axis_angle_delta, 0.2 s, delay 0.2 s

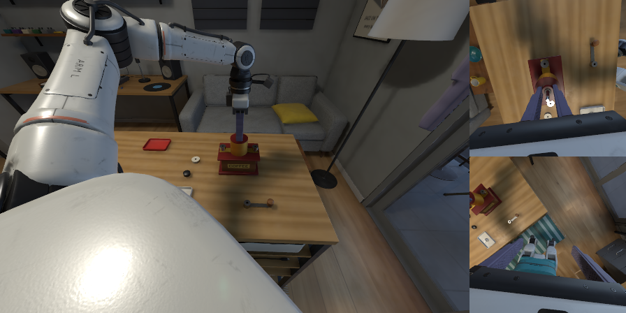R 370 -40 435, 0 0 -100, 0 -100 0, 128. L 481 416 168, 0 0 -100, -70 -72 0, 27. Base. Head 47 42. Camera 127 61 508, 51 54 -67, 73 -68 0

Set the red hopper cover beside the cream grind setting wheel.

right position: 0.0 0.0 0.0
left position: 0.0 0.0 1.0; rotation: -0.54 0.83 -0.13 0.1; gripper: 0.0
base: 0.0 0.0 0.0
